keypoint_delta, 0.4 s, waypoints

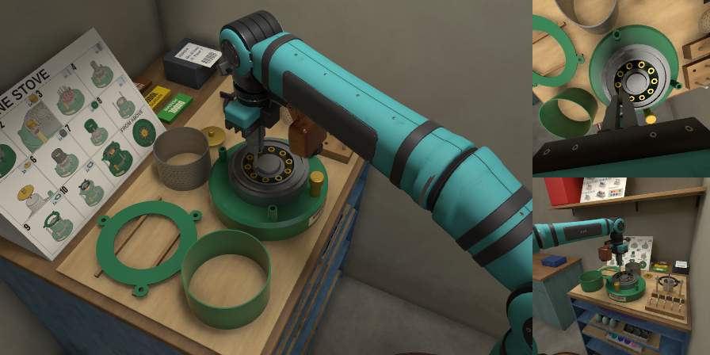R -19 632 631, 1 100 0, 60 -1 80, 6. Camera 827, 0 75 66, 100 0 0

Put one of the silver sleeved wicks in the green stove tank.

R495514497504500504496501493
